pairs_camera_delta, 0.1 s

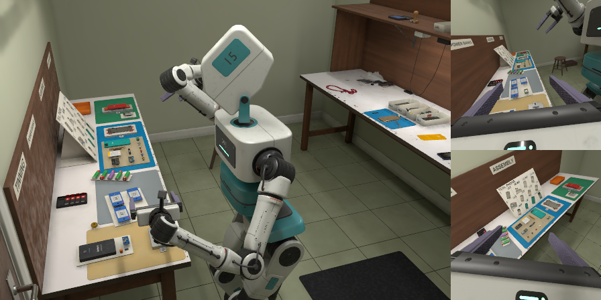R -250 -245 1918, -76 43 48, 48 -11 87, 128. L -252 167 1398, -29 -24 93, 96 -12 27, 128. Base. Camera 1035, -1 -88 -47

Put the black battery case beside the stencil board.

R: position x=+0 y=+0 z=+0 | L: position x=+0 y=+0 z=+0 | base forward=-9 left=-1 turn_left=+5.2
